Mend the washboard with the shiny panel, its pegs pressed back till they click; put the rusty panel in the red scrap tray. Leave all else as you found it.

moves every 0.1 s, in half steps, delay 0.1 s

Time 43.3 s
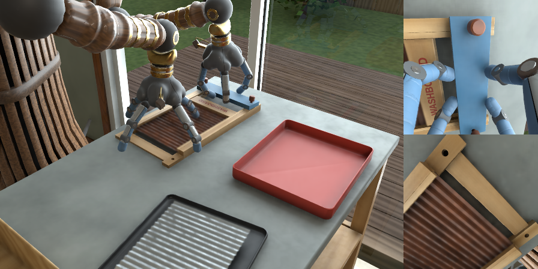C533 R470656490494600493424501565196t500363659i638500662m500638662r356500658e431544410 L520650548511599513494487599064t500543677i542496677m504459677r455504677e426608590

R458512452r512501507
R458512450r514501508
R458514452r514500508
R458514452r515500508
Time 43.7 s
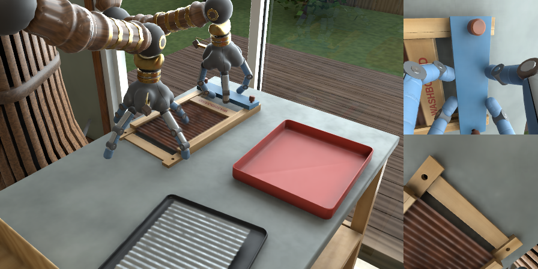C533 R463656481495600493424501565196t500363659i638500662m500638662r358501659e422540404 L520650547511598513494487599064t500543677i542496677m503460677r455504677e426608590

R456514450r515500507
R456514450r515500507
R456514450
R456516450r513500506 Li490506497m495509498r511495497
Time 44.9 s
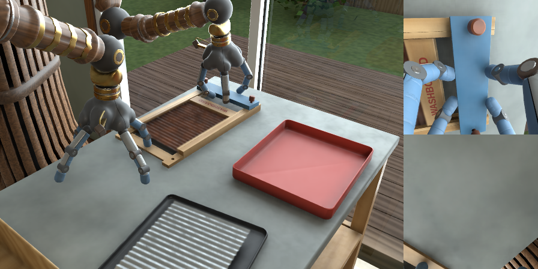C533 R442653456491599489424500565196t500363659i638500662m500638662r372500666e399525394 L520650547511598514494487599064t500544678i542497677m503460677r455505677e426608590

R520464528498500502500r491500496
R538484548506500496500r493500496
R548494562508500492500
R550498562508500492500
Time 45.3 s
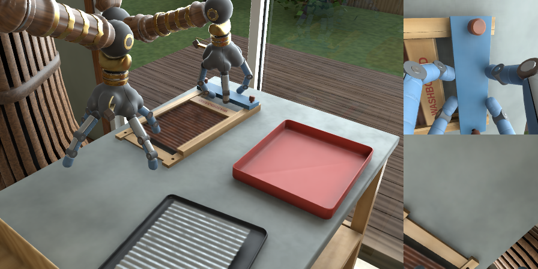C533 R450648465494599492424501565196t500363659i638500662m500638662r363500662e406526396 L520650547511598513494487599064t500544678i542497677m503460677r455505677e426608590

R538500548508500494500
R524500530506500496500 Li490508497m494508497r511494497
R510500516
hold
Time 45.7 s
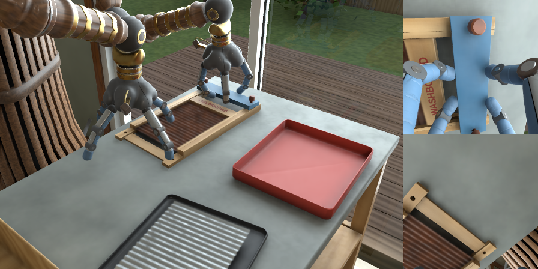C533 R456649473496600496424500565196t500363659i638500662m500638662r362500662e411530398 L520650547511598513494487599064t500544678i542497677m503460677r455505677e426608590

R498498502500500498500
hold
hold
R508500512
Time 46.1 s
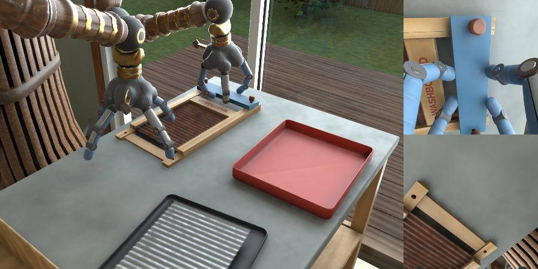C533 R456648473497600496424500565196t500363659i638500662m500638662r362500662e410530397 L520650547511598513494487599064t500544678i542497677m503460677r455505677e426608590

R520500524498500502500
R536498544494500506500
R552498564492500508500e596534545
R560500576490500508500e606542559
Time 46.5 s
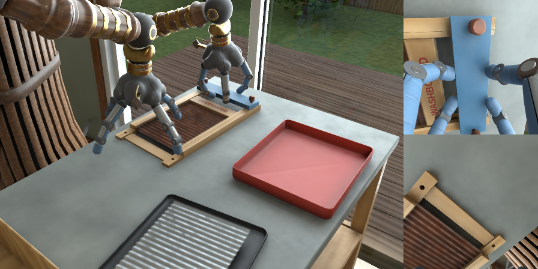C533 R463648481493599493424500565196t500363659i638500662m500638662r362500662e424535404 L520650547511598513494487599064t500544678i542497677m503460677r455505677e426608590

R560500574490500508500 Li491509497m493507497
R544512556494498506500
R526526534496498502500
R510538514
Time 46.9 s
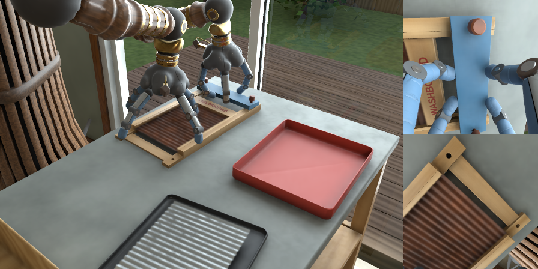C533 R474651493488598487424500565196t500363659i638500662m500638662r362500662e441542416 L520650547511599513494487599064t500544678i542497677m503460677r455505677e426608590

R500542504
R494538496
R492534492
R490528490 Li490503497m497509497r511495497
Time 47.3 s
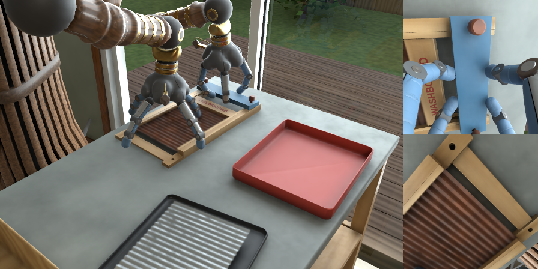C533 R474656493494600493424500565196t500363659i638500662m500638662r360499660e436544413 L519650547511598513494487599064t500544678i542497677m503460677r455505677e426608590

R486522486r502501501
R484518482
R478516476r505501504
R468514466r508501505
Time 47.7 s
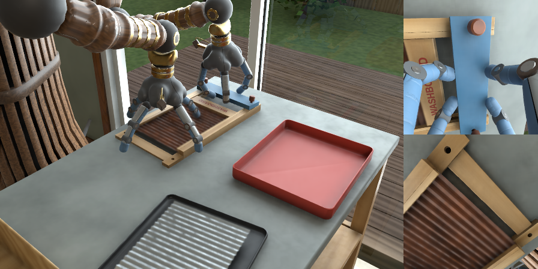C533 R472657491495600494424500565196t500363659i638500662m500638662r355500657e433544411 L520650547511599513494487599064t500543678i542496677m504460677r455504677e426608590

R460514454r511501507
R458514450r514501509
R456514450r516501509
R456514450r517501509
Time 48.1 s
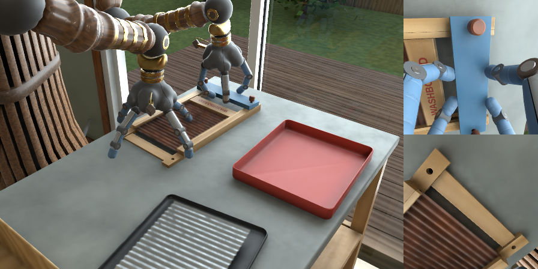C533 R465657483495600494424500565196t500363659i638500662m500638662r355500657e424540406 L520650547511598513494487599064t500543678i542496677m503460677r455504677e426608590

R458514448r517501509
R456516448r516500508
R456516448r515500507
R456516448r515499507
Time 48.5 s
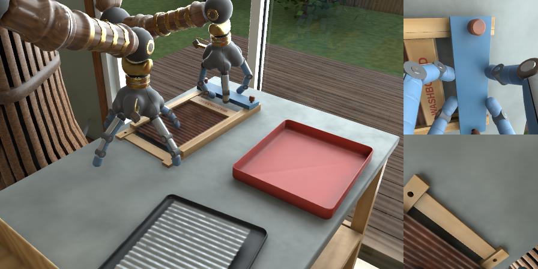C533 R457657474496600494424500565196t500363659i638500662m500638662r361501661e414535400 L520650547511598513494487599064t500543678i542496677m503460677r455504677e426608590

R456518448
R454518448 Li490505497m495509497
R454518448
R454518446
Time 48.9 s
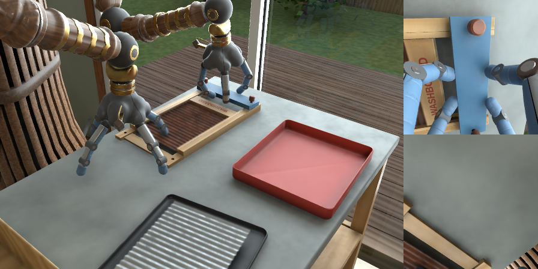C533 R449657465496600495424501564196t500363659i638500662m500638662r362500661e404530396 L520650547511598513494487599064t500544678i542496677m503460677r455504677e426608590

R456516450
R462504458r513499506
R474490468
R488470488r500500501
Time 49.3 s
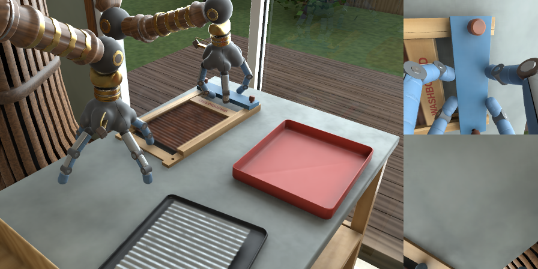C533 R442656457493599491424500565196t500363659i638500662m500638662r372500666e399525394 L520650547511598514494487599064t500544678i542497677m503460677r455505677e426608590

R500454502r495500498
R518462528498500502500r491500496
R536480548504500496500r492500496
R548494560508500494500
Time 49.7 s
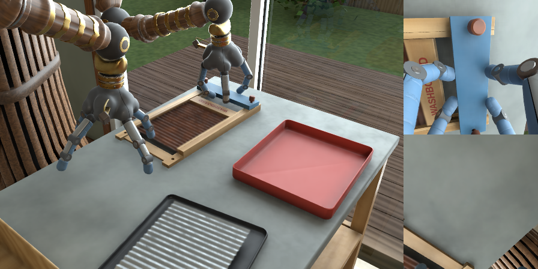C533 R446648461492599490424500565196t500363659i638500662m500638662r365500663e406522395 L520650547511598513494487599064t500544678i542497677m503460677r455505677e426608590

R552500562510500492500
R540500550508500494500e518530510
R524500532504500496500e508520504
R510500516502500496500 Li490506497m494509497
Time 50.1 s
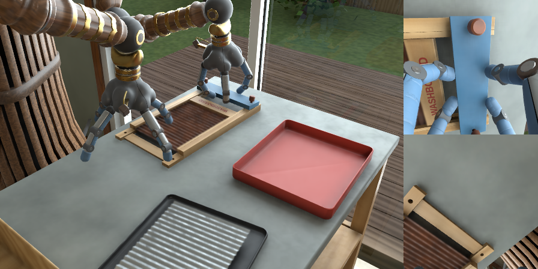C533 R456649472496600496424500565196t500363659i638500662m500638662r362500662e411528397 L520650547511598513494487599064t500544678i542497677m503460677r455505677e426608590

hold
hold
hold
hold
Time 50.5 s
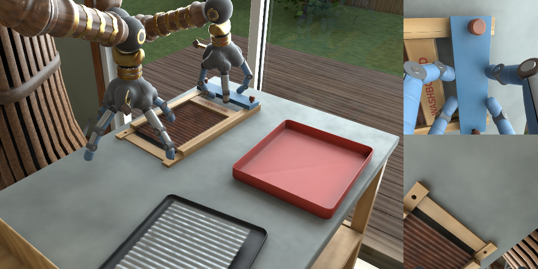C533 R456649472497600496424500565196t500363659i638500662m500638662r362500662e411529397 L520650547511598513494487599064t500544678i542497677m503460677r455505677e426608590

Rt500502501m500498501
Rt500508507i503500499m500492506r498500499
Rt500517514i505500498m500482512r498500500
Rt500523517i506500497m500476515r497500499
Rt500521513m500478512r499500500
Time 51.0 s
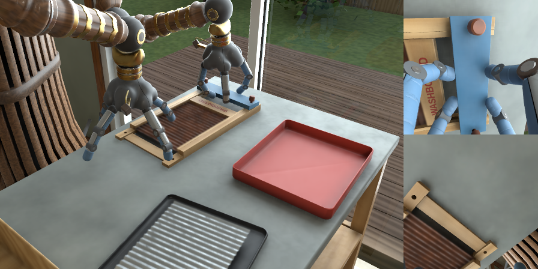C533 R456649472497600496424500565196t500378672i643500659m500624672r359500661e411529397 L520650547511598513494487599064t500544678i542497677m503460677r455505677e426608590

Rt500512507i503500498r497500499
Rr497500498
Rr496500497
hold
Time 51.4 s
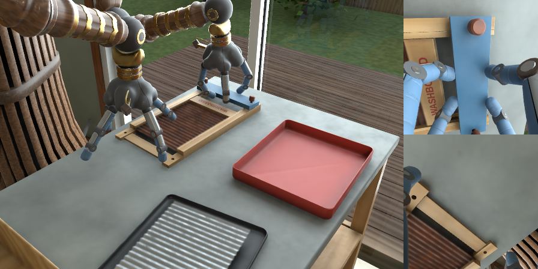C533 R456649472497600496424500565196t500391679i646500657m500610678r355500658e411529397 L520650547511598513494487599064t500544678i542497677m503460677r455505677e426608590

Rt500498500m500501500
Rt500491495i498500502m500509496r501500501
Rt500482488i495500503m500519490r505500503
Rt500476483i493500504m500524485r507500504
Rt500481484i494500502m500521486 Li490507497
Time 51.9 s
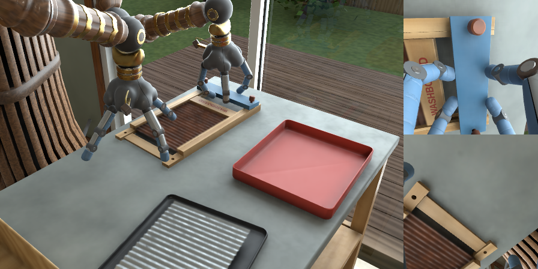C533 R456649472497600496424500565196t500374668i641500661m500625671r359500661e411529397 L520650547511598513494487599064t500544678i542497677m503460677r455505677e426608590

Rt500490491
Rt500497496i499500500
hold
hold
R506498510
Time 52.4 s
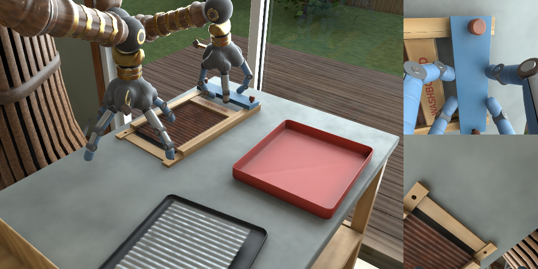C533 R456649472497600496424500565196t500364659i638500662m500638662r361500662e411529397 L520650547511598513494487599064t500544678i542497677m503460677r455505677e426608590

R516500522
R530502540500500502500
R544502556498500502500
R554502568
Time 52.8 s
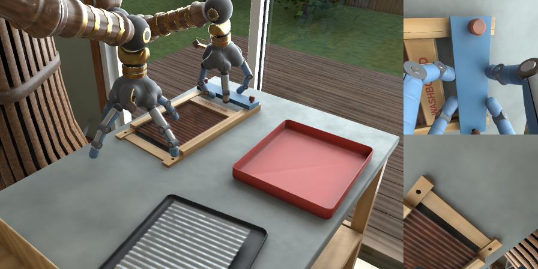C533 R461649478496600496424500565196t500364659i638500662m500638662r361500662e421533402 L520650547511598513494487599064t500544678i542497677m503460677r455505677e426608590

R560502576498500502500
R558502574
R554504568498502500500 Lm493509497
R540512550498502500500
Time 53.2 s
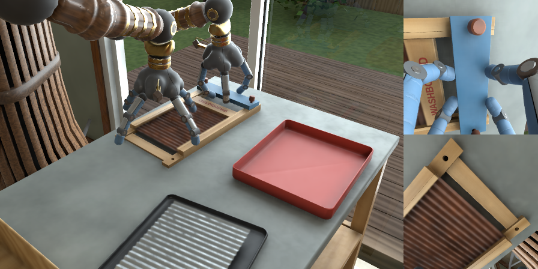C533 R474650494494600494424499565196t500364659i638500662m500638662r361500662e438540413 L520650547511598513494487599064t500544678i542497677m503460677r455505677e426608590

R524518532
R510526514
R502532504
R498530502
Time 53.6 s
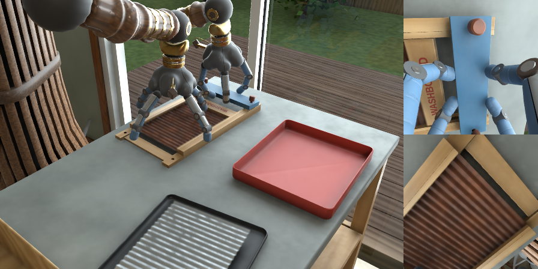C533 R479655499494600494425499566196t500364659i638500662m500638662r361500662e442545418 L520650547511598513494487599064t500544678i542497677m503460677r455505677e426608590

R498524500
R496520500r503500502
Rr504501502
R498510502r505501503
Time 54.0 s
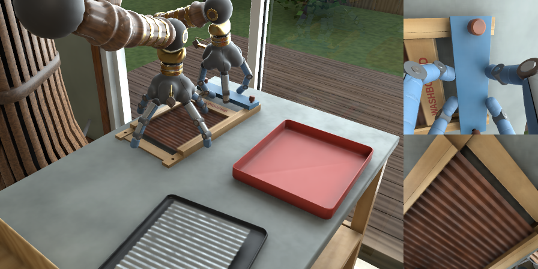C533 R479658499498600497425500566196t500363659i638500662m500638662r359500660e439546416 L519650547511598513494487599064t500544678i542497677m503460677r455505677e426608590

Rr505501503
hold
R494510494r504501502 Li490508497r511494497
R490510490
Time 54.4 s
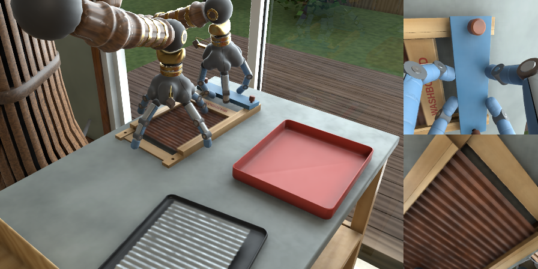C533 R479658500498600498425500566196t500363659i638500662m500638662r361500661e438546416 L520650547511598513494487599064t500544678i542497677m503460677r455505677e426608590

R486510488r505501503
R484510484
R484510484r507500504
R484510484r508500504
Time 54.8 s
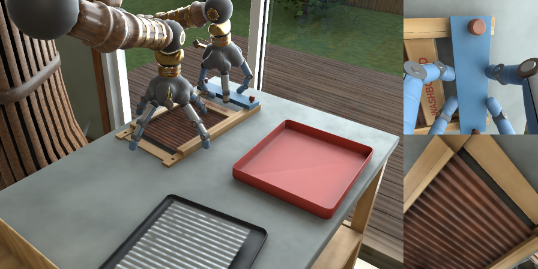C533 R477658498498600498425500566196t500363659i638500662m500638662r359501660e436545414 L520650547511598513494487599064t500544678i542497677m503460677r455505677e426608590

R484510484r509500505
R484510484
R484510484r509500505
R484510484
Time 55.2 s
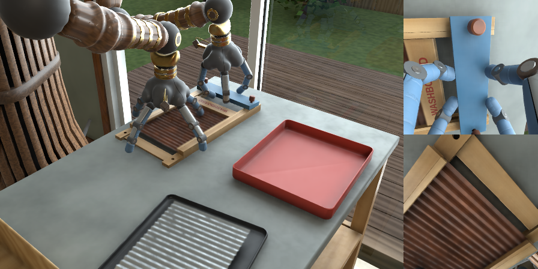C533 R475658495498600498425500566196t500363659i638500662m500638662r360500660e434545412 L520650547511598513494487599064t500544678i542497677m503460677r455505677e426608590

Rr510500505
hold
Rr511500505
hold
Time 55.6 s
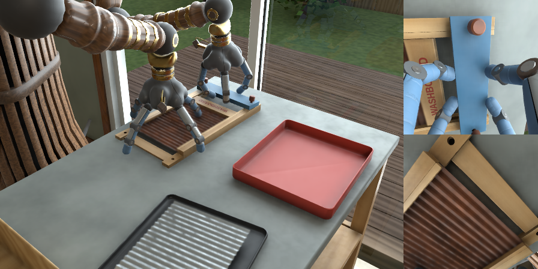C533 R474658494499600499425500566196t500363659i638500662m500638662r362500662e433544411 L520650547511598513494487599064t500544678i542497677m503460677r455505677e426608590

Rr510499505
R494512494490500508500
R494510494492500508500
R494508494494500506500
R496508496496500504500r507500504
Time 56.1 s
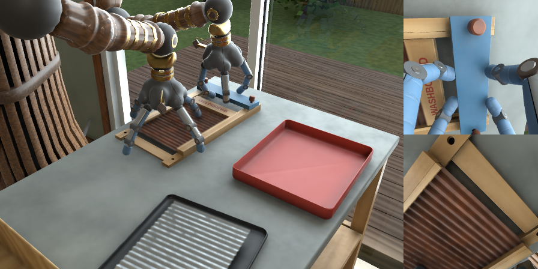C533 R474658494500600500424500566196t500363659i638500662m500638662r364500663e431544410 L520650547511598513494487599064t500544678i542497677m503460677r455505677e426608590

R494506496496500504500r506500503
R492504494494500504500r505500502
R490504490r504500502
R488504486r503500502
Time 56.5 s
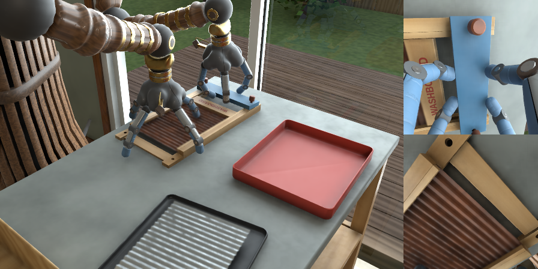C533 R473659493501600501424500565196t500363659i638500662m500638662r366500663e429544409 L520650547511598513494487599064t500544678i542497677m503460677r455505677e426608590

R486504484r502500501
R484504484r502500501
R486504486r502500501
R486504486r501500501
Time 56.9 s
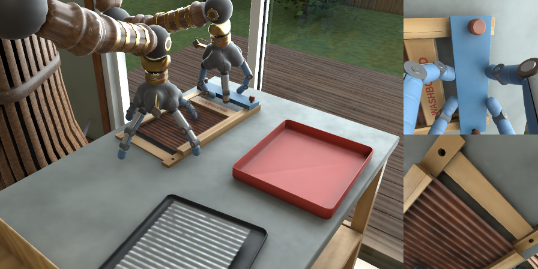C533 R471659490500600501424500565196t500363659i638500662m500638662r364500663e427543408 L520650547511598513494487599064t500544678i542497677m503460677r455505677e426608590

R486504486r501500501
R488504488
R492502494r503500502
Li490509497
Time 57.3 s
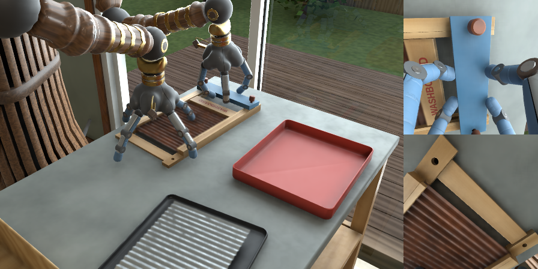C533 R469659488500600501424500566196t500363659i638500662m500638662r361500661e425542406 L520650547511598513494487599064t500544678i542497677m503460677r455505677e426608590

hold
hold
R500502504494500504500
R504504508492500506500
R506504510490500510500r504500502
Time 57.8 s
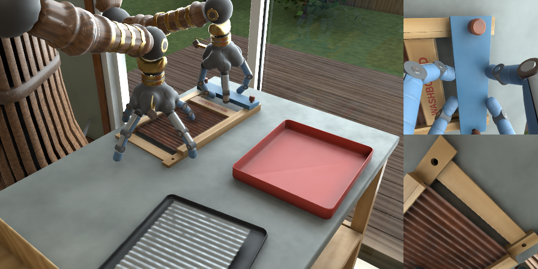C533 R470659489500600500425500566196t500363659i638500662m500638662r362500661e426542407 L520650547511598513494487599064t500544678i542497677m503460677r455505677e426608590

R508506512488500510500
R512508518488500510500
R516512524r501500501
R520512526488500510500
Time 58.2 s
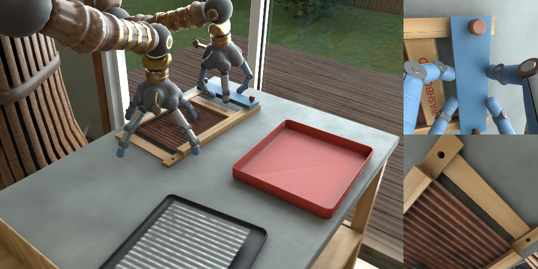C533 R472658492499600499425500566196t500363659i638500662m500638662r364500663e431543410 L520650547511598513494487599064t500544678i542497677m503460677r455505677e426608590

R520512526r500501500
R520510526r500500501
R520510526
R518510526r501500501
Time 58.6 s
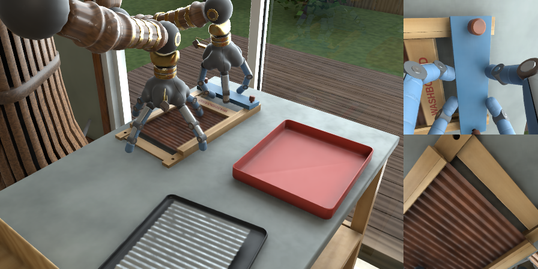C533 R477658497498600498425500566196t500363659i638500662m500638662r361500661e437546414 L520650547511598513494487599064t500544678i542497677m503460677r455505677e426608590

R514510522
R506510512
Rr504500503
hold
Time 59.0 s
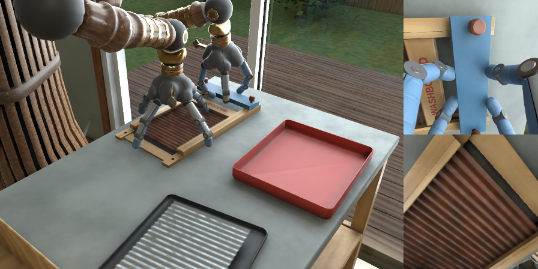C533 R480658501498600498425500566196t500363659i638500662m500638662r361500661e439547416 L520650547511598513494487599064t500544678i542497677m503460677r455505677e426608590

Rr504501503
R500510500
R500510502486500512500
R500512502484500514500r505500503
R500516502482498516500 Lm493508498
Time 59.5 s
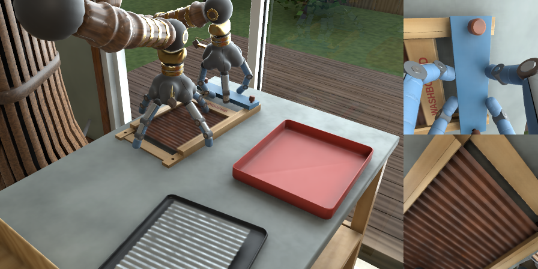C533 R480658501498600498425500566196t500363659i638500662m500638662r361500661e440547417 L520650547511598513494487599064t500544678i542497677m503460677r455505677e426608590

R500520502482498518500
R500522502478500520500
R498526502476500520500
R492528492476500520500
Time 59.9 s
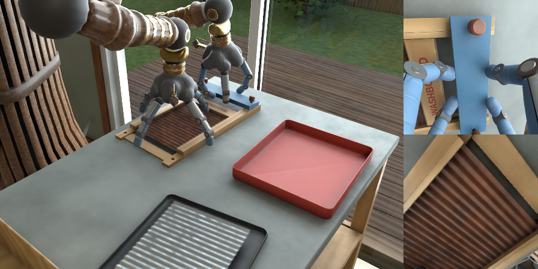C533 R481657501497600497425500566196t500363659i638500662m500638662r363500662e442546418 L519650547511598513494487599064t500544678i542497677m503460677r455505677e426608590

R484530482474500522500
R476528470
R468526464
R466524462r512501507
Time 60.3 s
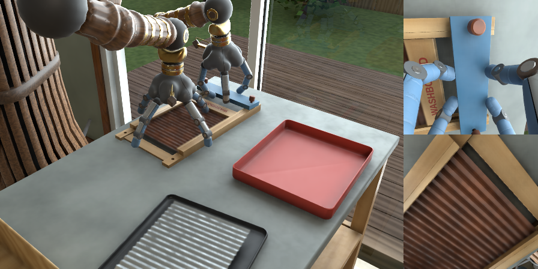C533 R478658499496600496424500565196t500363659i638500662m500638662r354500656e439546416 L520650547511599513494487599064t500544678i542497677m503460677r455505677e426608590

R470522466r516501510
R478524476r518501511
R486524484r520501511
Rr522501512
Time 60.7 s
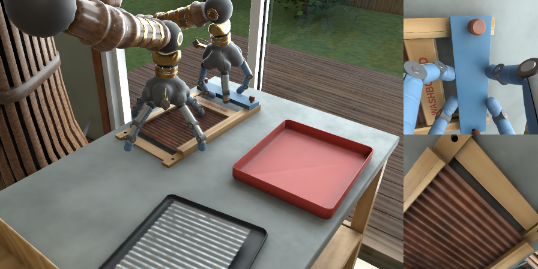C533 R475658495496600495424500566196t500363659i638500662m500638662r353500656e436544414 L520650547511599513494487599064t500544678i542497677m503460677r455505677e426608590

Rr523500512
R488524486r524500512
R482524480
R478526474
